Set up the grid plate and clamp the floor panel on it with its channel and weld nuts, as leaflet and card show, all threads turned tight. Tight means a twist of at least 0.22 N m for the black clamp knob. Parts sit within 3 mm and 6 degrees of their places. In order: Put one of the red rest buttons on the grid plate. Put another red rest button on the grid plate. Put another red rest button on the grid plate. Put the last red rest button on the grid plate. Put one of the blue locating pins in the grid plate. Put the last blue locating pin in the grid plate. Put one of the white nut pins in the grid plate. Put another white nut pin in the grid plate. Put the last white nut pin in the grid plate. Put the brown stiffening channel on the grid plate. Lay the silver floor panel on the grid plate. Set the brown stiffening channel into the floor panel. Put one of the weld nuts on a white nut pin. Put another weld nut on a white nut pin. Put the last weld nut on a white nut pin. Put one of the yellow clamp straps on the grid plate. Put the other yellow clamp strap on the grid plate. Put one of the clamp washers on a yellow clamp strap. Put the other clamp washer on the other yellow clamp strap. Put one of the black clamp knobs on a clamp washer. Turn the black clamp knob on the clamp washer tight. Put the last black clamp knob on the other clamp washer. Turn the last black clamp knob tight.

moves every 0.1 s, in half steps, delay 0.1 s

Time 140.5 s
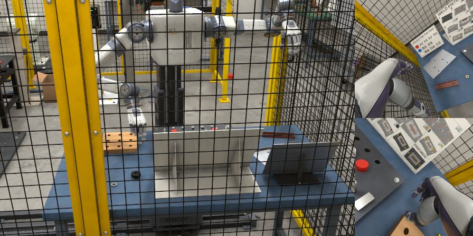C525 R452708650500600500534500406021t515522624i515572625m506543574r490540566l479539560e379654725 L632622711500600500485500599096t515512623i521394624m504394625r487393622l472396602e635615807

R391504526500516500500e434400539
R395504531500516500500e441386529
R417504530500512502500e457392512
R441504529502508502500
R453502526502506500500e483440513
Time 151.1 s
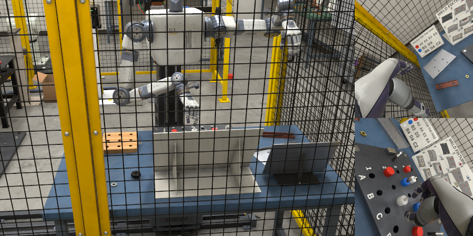C525 R517707688492596473560483422021t516521624i515572626m506543574r490541566l478539560e429690733 L632622711500600500485500599096t515512623i521394624m504394625r487393622l472396602e635614807

R483504529466484508500
R483504529466484508500
R483504529466484506500
R483504529466484506500
R481506529466484504500
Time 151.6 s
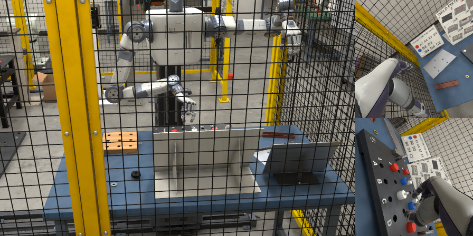C525 R512707695492581442573465441021t516521624i515572626m506543574r490541566l478539560e415687737 L632622711500600500485500599096t515512623i521394624m504394625r487393622l472396602e635614807

R481504527466482504500
R481506527466482502500
R481506527466484502500e462480498
R481506529466484500500
R481506525466484500500
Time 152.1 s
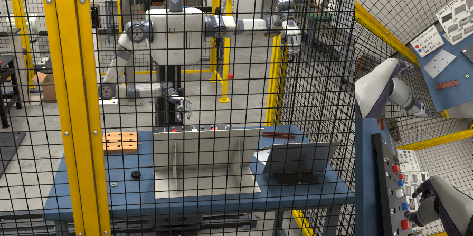C525 R508707701501560420581452465021t516521624i515572626m506543574r490541566l478539560e405682738 L632622711500600500485500599096t515512623i521394624m504394625r487393622l472396602e635614807

R481506525466484498500
R481506525466484496500
R481506525466484496500
R481506523468486496500
R487504517476488497500
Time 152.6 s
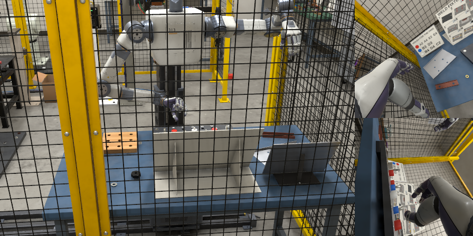C525 R503708707515533407582443493021t516521624i515572626m506543574r490541566l478539560e399678737 L632622711500600500485500599096t515512623i521394624m504394625r487393622l472396602e635614807

R493504512484492499500
R496502506492496498500
hold
R500500498
hold
hold
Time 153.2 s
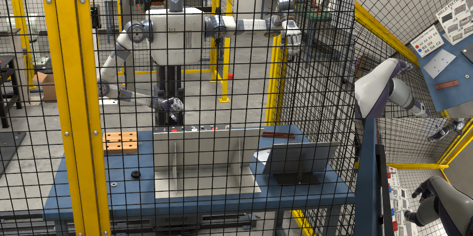C525 R502708709519526405581442501021t516521624i515572626m506543574r490541566l478539560e398677736 L632622711500600500485500599096t515512623i521394624m504394625r487393622l472396602e635614807

hold
hold
Le500508496
Le502514492
Le501516490
Le502516492
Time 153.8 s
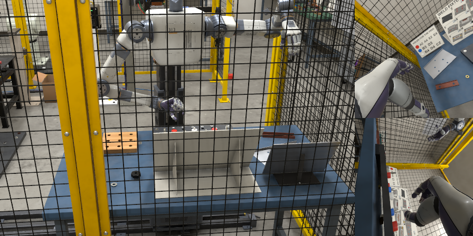C525 R503708709519526405581442501021t516521624i515572626m506543574r490541566l478539560e398677736 L632623711500600500485500599096t515512623i521394624m504394625r487393622l472396602e635617806

Le501516488
Le501520486
Le501522484
Le501524482
Le501526480
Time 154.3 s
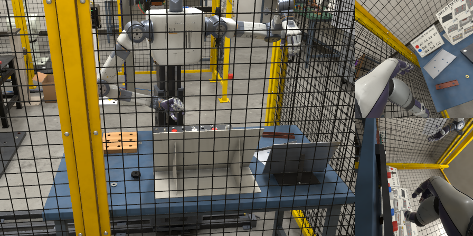C525 R502708709519526405581442501021t516521624i515572626m506543574r490541566l478539560e398677736 L632622711500600500485500599096t515512623i521394624m504394625r487393622l472396602e636622802

Le501530476
Le499534472
Le498536468
Le496540462
Le496542456
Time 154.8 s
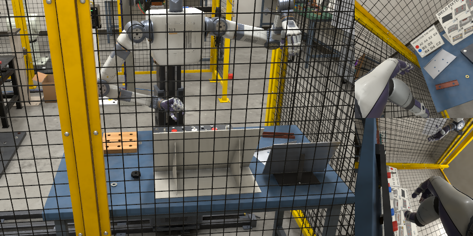C525 R502708709519526405581442501021t516521624i515572626m506543574r490541566l478539560e398677736 L632622711500600500485500599096t515512623i521394624m504394625r487393622l472396602e635631794

R500500500 Le491546450
Le492536460
hold
hold
hold
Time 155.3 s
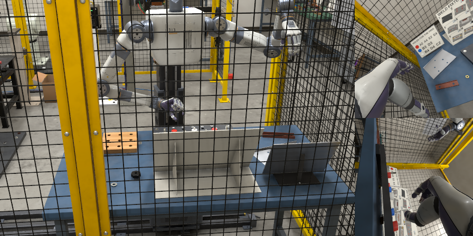C525 R502708709519526405581442501021t516521624i515572626m506543574r490541566l478539560e398677736 L632622711500600500485500599096t515512623i521394624m504394625r487393622l472396602e634637787

hold
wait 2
Li501500500r500511501l500502501
Li502500500m501500500r500542494l502524507
Lm502500500r502564467l506554496
Li502500500r503552448l507562468
